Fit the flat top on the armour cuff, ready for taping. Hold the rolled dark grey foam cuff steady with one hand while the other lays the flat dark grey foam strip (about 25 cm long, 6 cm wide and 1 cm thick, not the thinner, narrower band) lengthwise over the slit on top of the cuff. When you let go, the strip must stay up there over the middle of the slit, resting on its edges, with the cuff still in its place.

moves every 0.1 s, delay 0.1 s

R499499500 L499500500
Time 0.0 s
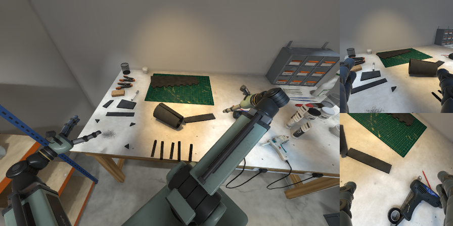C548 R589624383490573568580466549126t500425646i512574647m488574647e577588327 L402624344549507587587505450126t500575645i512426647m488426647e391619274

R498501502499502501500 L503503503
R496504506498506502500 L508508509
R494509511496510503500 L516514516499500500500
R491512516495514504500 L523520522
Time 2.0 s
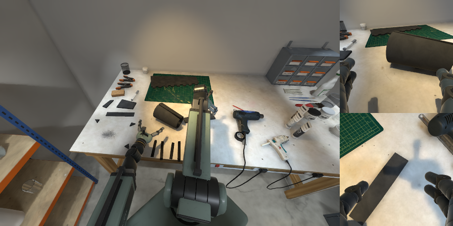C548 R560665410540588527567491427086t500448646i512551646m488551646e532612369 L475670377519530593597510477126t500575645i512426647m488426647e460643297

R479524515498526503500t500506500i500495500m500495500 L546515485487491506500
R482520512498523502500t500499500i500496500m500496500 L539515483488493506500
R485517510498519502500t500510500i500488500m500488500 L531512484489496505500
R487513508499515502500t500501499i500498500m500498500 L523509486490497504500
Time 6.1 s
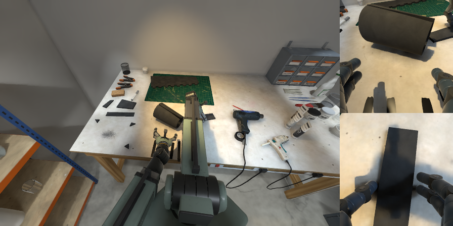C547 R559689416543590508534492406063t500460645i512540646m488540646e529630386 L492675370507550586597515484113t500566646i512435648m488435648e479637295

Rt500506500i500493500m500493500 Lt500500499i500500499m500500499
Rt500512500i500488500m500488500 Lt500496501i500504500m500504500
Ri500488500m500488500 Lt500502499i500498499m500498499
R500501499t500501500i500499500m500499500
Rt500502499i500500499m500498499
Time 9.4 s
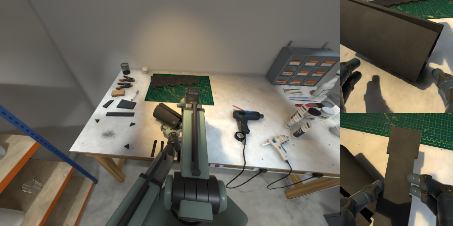C548 R523659413494586551597494522038t500471645i512524646m488529647e524608357 L502685389496550586599515496115t500567645i512435646m488435646e495647315

R471496498502476500500t500504499i500500501m500494498
R472496498502476500500t500501500i500502501m500495499
R472496499502477500500
R473497499501477500500t500502500
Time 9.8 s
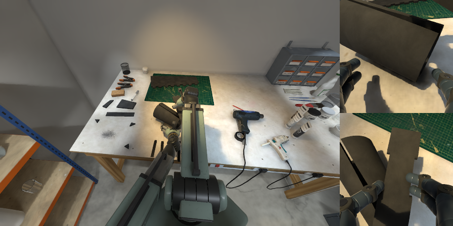C548 R513658412480585549587493548038t500471645i512524646m488528646e523608357 L502685389496550586599515496115t500567645i512435646m488435646e495647315

R473497499501477500500t500503500i500500499
R474497498501476500500
R475497498502477500500
R478497499502477500500
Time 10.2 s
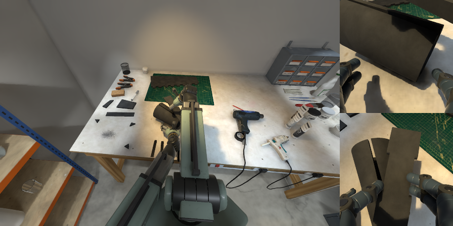C548 R504657412467584543571492570038t500471646i512524646m488528647e522608361 L502685389496550586599515496115t500567645i512435646m488435646e495647315

R481497499502479500500
R484497500501480500500
R486498499501484500500
R489498500501488500500
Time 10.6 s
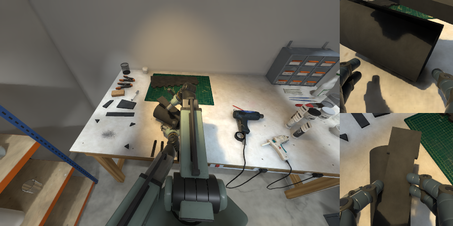C548 R498657411458583535551490585038t500471646i512524645m488528647e522607365 L502685389496550586599515496115t500567645i512435646m488435646e495647315

hold
R497499500500497500500
hold
R499499499
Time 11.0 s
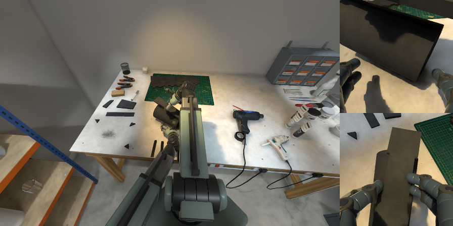C548 R495656411455583532544489589038t500471646i512524645m488528647e522607367 L502685389496550586599515496115t500567645i512435646m488435646e495647315

hold
hold
Lt500499500i500502500m500502500
L497500503500499500500t500494500i500505500m500505500
L494500509500497500500i500505500m500505500
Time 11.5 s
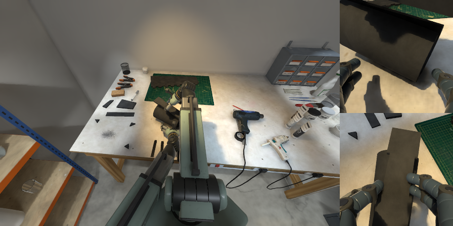C548 R495656411455583532544489589038t500471646i512524645m488528647e522607366 L502685389496550586599515496111t500565645i512437646m488437646e495647315

R499499500 L491501514500496500500i500505500m500505500
L490501516500496500500t500498500
L491503514500497500500i500501500m500501500
L493505510500497500500t500499501i500504501m500504501
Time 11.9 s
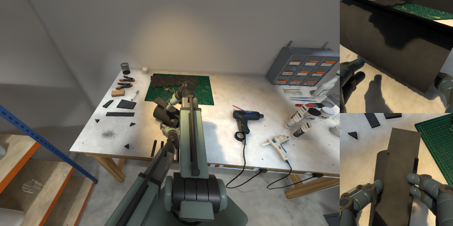C548 R495656411455583532544489589038t500471646i512524645m488528647e522607367 L500686394492550586599515500102t500561646i512441646m488441646e495648320

L495507506t500501500i500501500m500501500
L497508503t500499500i500499500m500499500
L498507501i500499500m500499500
Li500499500m500499500
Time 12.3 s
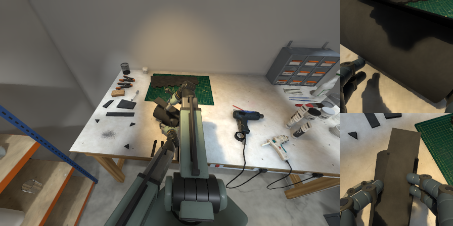C548 R495656411455583532544489589038t500471646i512524645m488528647e522607367 L498688396491550586599515502101t500560646i512442647m488442647e495650322

L499503499
L499501499t500499500i500501500m500501500
L500500499t500498500
L501500500t500496500i500503500m500503500
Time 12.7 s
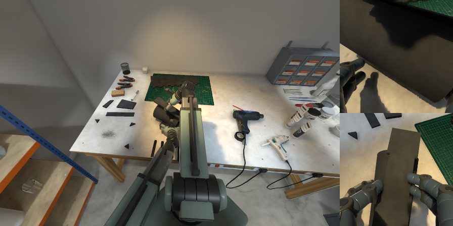C547 R496655411455583533545489588038t500471646i512524645m488528647e521606366 L498687396493550586599514500100t500559646i512442647m488442647e493648322

L502500500
L502500500t500496500
Li500502500m500502500
Lt500497500i500502500m500502500
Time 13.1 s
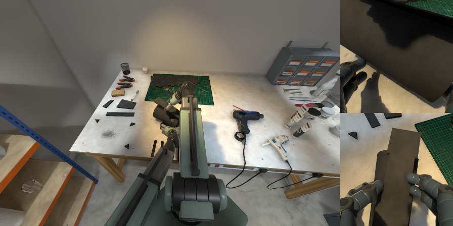C548 R495656411455583532544489589038t500471646i512524645m488528647e522607367 L499689396491550586599515502095t500556645i512444647m488444647e495650322

Li500503500m500502500
Lt500497500m500502500
Lt500497500i500503500m500503500
Lt500498500m500502500
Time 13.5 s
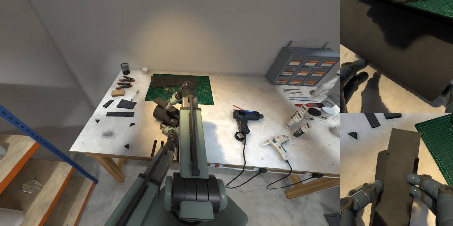C548 R495656411455583532544489589038t500471646i512524645m488528647e522607367 L499689396491550586599515502090t500554645i512446646m488447647e495650322

Lt500499500i500501500m500501500
Lt500501500m500499500
R499502500500499500500 Li500499500
R499507500500498500500 L500500500
R499511501500497501500 L500501500m500499500
R499512501501497501500
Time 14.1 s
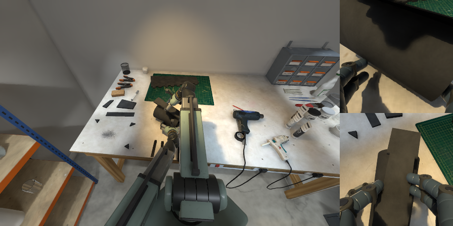C548 R495658411454583531542490590038t500471646i512524645m488528647e522609367 L499689396491550586599515502090t500554645i512446646m488447647e495650322

R499511501501497501500
R499509500
R499507500
R498506500 Lm500499500
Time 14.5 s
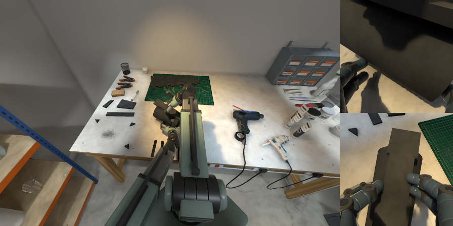C548 R495662411452582531540489591038t500471646i512524645m488528647e523612368 L500689396491550586599515502090t500554645i512446646m488446647e495650322

hold
hold
R499500500
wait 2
Rt500504499i500500501
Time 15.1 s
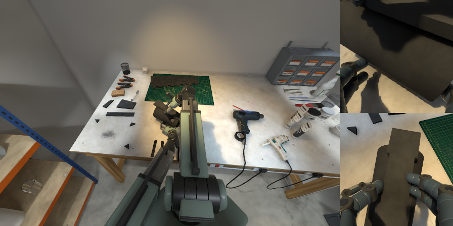C548 R495663412452582531540489591038t500471646i512524645m488528647e522613368 L500689396491550586599515502091t500554645i512446646m488446647e495650322

Rt500502500m500498500
Rt500499500i500501500m500501500
Rt500497500i500503500m500502500
Rt500495500i500505500m500504500
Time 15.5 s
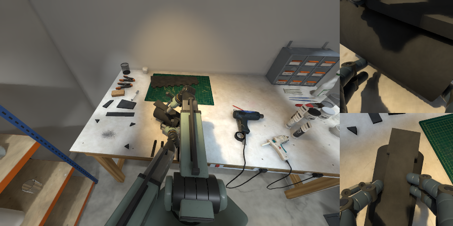C548 R495663412452582531540489591040t500470646i512525646m488530647e522613368 L500689396491550586599515502091t500554645i512446646m488446647e495650322

Rt500489499i500513500m500511499
Rt500489500i500515501m500511500
hold
Rt500496500
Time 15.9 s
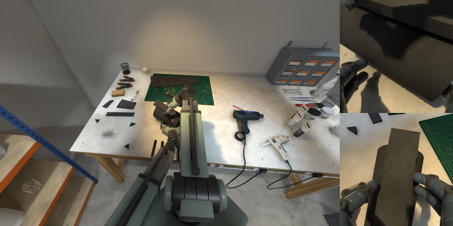C548 R495663412452582531540489591063t500459646i512538647m488540647e522613368 L500689396491550586599515502091t500554645i512446646m488446647e495650322

Ri500503500
Ri500502500m500501500
R499494499t500496500i500504500m500504500
R499488499i500504500
R501477498499500500500t500497500
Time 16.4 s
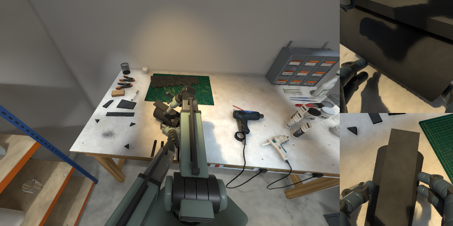C548 R495662411452582531540489591071t500455646i512543647m488543647e522612368 L500689396491550586599515502091t500554645i512446646m488446647e495650322

R503469497499500499500
R507463495498501497500
R511462491496502494500
R514464489495503493500 L498500499t500502500i500499500
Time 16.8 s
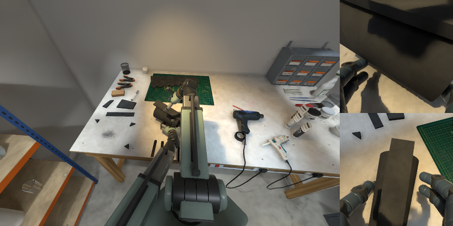C548 R497651410455584529540490591074t500454646i512545647m488545647e523602367 L500689396491550586599515502091t500554645i512446646m488446647e495650322

R514468489495503493500 L497500499t500504500i500497500m500498500
R512474490496503494500 L496500500t500505500i500496500m500496500
R509479492497502495500 Lt500505500i500496500m500496500
R506486495 L497498500t500505500
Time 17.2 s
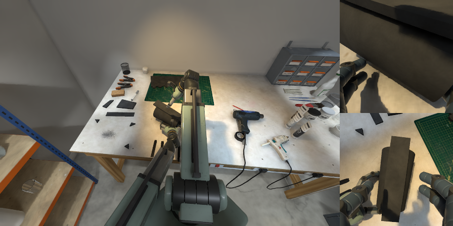C548 R502641406463589526543491590074t500454646i512545647m488545647e523593366 L499689396491550586599514502097t500557645i512443647m488443647e495650322

R503492498499501498500 L498495499
R501497499499500499500 L501493496500501501500t500504500
L504491490500502500500t500501500
L507491483500504500500t500511500i500488500m500488500
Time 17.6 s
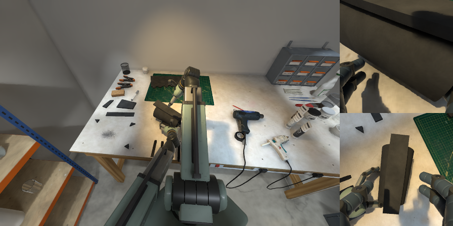C548 R503639406464590525543492590074t500454646i512545647m488545647e523591366 L499687395491550586599515501102t500561646i512442647m488442647e495649320

L509492477500506500500m500487500
L504491471501507501500i500490500
L496489466501507500500t500503500
L488486464500507500500
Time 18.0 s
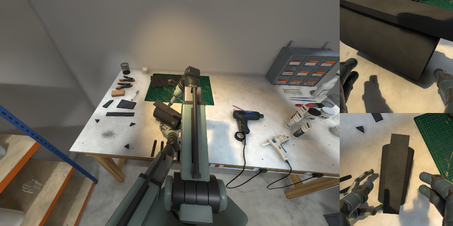C548 R503639406464590525543492590074t500454646i512545647m488545647e523591366 L501684386497550587599516494125t500572646i512429647m488429647e493646311

L483485465500506500500
L483486469500506500500
L484488473500505500500
L487490477500504500500
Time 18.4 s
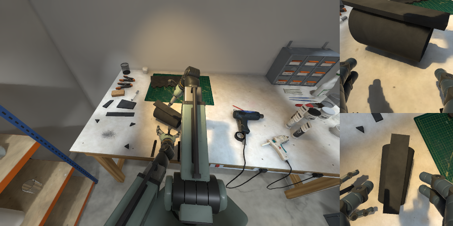C548 R503639406464590525543492590074t500454646i512545647m488545647e523591366 L496680375504550587598516487126t500572646i512429647m488429647e484642300

L489492481500503500500
L492494487
hold
hold
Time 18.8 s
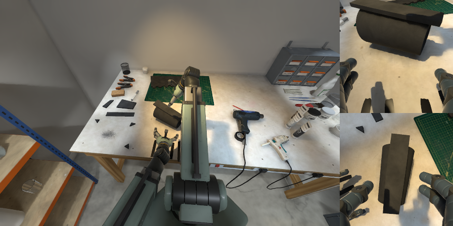C548 R503639406464590525543492590074t500454646i512545647m488545647e523591366 L493678369506550587597516484126t500572646i512429647m488429647e481640294

hold
hold
hold
hold
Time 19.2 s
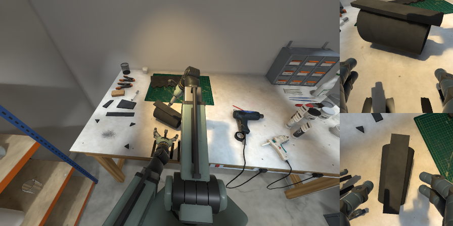C548 R503639406464590525543492590074t500454646i512545647m488545647e523591366 L493678369506550587597516484126t500572646i512429647m488429647e481640294

hold
hold
hold
hold
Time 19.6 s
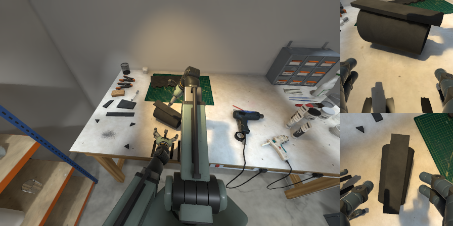C548 R503639406464590525543492590074t500454646i512545647m488545647e523591366 L493678369506550587597516484126t500572646i512429647m488429647e481640294

done
